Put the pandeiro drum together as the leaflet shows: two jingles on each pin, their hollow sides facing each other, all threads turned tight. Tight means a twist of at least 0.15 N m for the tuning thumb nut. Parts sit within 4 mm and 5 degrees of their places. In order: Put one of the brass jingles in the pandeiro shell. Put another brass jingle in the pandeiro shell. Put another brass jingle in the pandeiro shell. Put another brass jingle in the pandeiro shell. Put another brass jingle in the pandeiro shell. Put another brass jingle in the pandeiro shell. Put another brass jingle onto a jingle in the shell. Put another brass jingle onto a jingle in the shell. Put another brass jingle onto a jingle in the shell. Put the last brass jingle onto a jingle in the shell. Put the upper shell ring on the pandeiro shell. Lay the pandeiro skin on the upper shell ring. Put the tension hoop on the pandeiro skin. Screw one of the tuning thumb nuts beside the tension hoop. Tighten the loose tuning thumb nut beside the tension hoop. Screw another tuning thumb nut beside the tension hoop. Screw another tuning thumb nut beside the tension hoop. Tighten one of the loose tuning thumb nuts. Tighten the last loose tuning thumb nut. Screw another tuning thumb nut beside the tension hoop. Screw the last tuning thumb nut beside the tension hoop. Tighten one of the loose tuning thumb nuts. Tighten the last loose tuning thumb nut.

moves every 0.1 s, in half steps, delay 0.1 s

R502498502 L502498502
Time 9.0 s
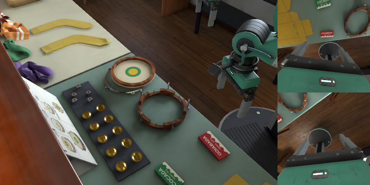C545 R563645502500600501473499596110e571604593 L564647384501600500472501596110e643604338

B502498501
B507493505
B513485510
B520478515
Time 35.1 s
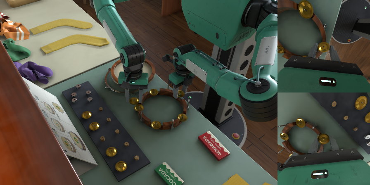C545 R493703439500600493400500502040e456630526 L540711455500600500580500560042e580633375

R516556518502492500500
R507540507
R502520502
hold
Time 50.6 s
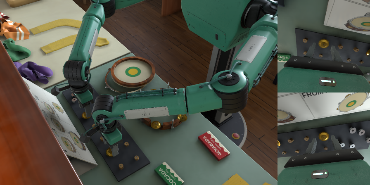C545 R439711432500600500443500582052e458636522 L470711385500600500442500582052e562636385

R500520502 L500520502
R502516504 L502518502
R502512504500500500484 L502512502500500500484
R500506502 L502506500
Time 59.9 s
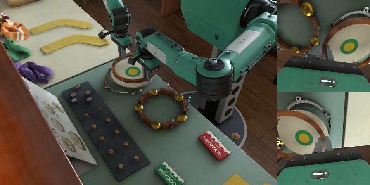C545 R477701507500600500440500580014e449624592 L507701466500600500440500580014e556630389

R563494400e481496369 L563494398e599490430
R565502402e490502364 L563502400e605496436
R565502402 L565502400e616496440
R565502404 L563500402e617498450
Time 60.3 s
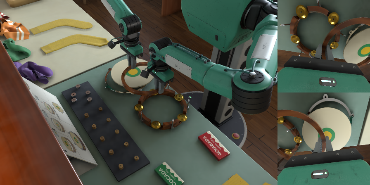C545 R488700488500600500440500580014e447623571 L518701447500600501441500580014e573628378

R565502404 L563500402e616496460
R558502413 L556502413500498500500e605498472
R550502426 L548500424e590498482
R536502448 L534500446
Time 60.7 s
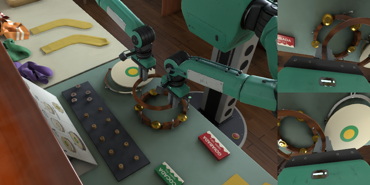C545 R502701466500600500440500580014e451624540 L532701425500600501441499580014e602627368

R524502467 L522500465
R511502487 L510498485
R504500498
hold
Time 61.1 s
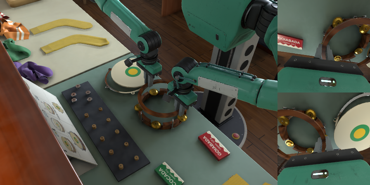C545 R505701461500600500440500580014e452625534 L535701420500600501441500580014e608627367

hold
L498498502
R498502504 L498502504
R497506506502500500500 L497506506
R499508506 L496508504
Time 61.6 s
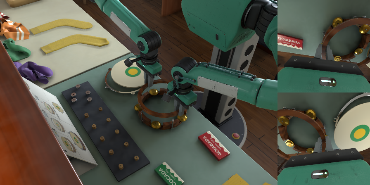C545 R505702461500600500440500580014e452625534 L535702420500600500440500580014e608628367

R500508504 L498508502
R500510502 L500508502
R502510502 L500510502
R502510504 L500510504
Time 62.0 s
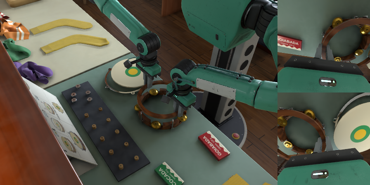C545 R505704461500600501440500580014e452626534 L534704420501600501440500580014e607628367

R502510504 L500508504
R500508502 L500508502
R500508502 L500508502
R500510502 L500508502
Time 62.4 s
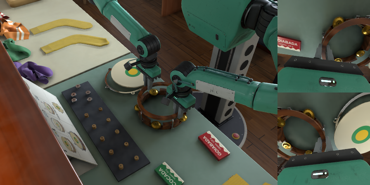C545 R505706462500600501440499580014e452628534 L534707420501600500440500580014e607630367

R502510502 L500508502
R500510502 L500508502
R502508502 L500508502
R502508504 L500508502
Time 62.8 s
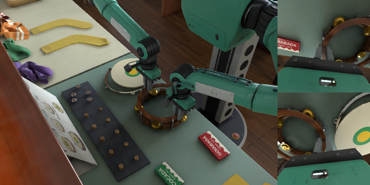C545 R504709461500600501440500580014e452629534 L534709420501600500440500580014e607631367

R502510502 L500508502
R500510502 L500508502
R500508502 L498508502
R500508502 L498508502
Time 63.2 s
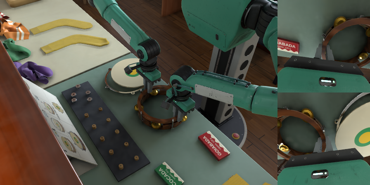C545 R505711461500600501440499580014e453631534 L534711420501600500440500580014e606633367

R502510502 L500508502
L500504504
L500500504
hold
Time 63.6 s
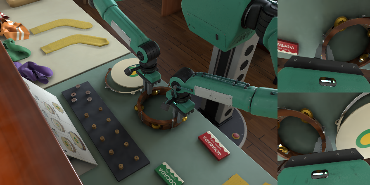C545 R505713461500600501440499580014e453631533 L534713420500600500440500580014e606633367

hold
R500500502500500500514 L500498502500500502514
hold
hold
hold
